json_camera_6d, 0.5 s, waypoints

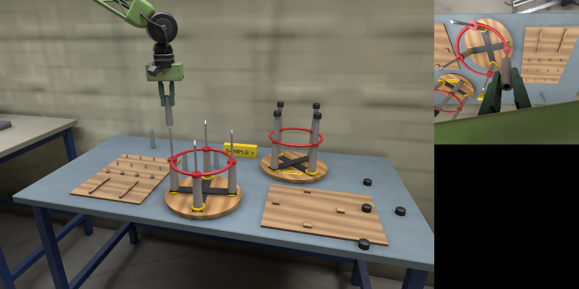R -161 -126 989, 2 93 37, -100 1 3, 20. Base. Camera 584, -2 -93 -37
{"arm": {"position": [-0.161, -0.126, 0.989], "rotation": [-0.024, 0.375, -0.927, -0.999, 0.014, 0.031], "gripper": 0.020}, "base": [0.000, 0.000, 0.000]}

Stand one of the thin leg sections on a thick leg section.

{"arm": {"position": [-0.160, -0.063, 1.014], "rotation": [-0.024, 0.369, -0.929, -1.000, 0.004, 0.027], "gripper": 0.000}, "base": [0.000, 0.000, 0.000]}
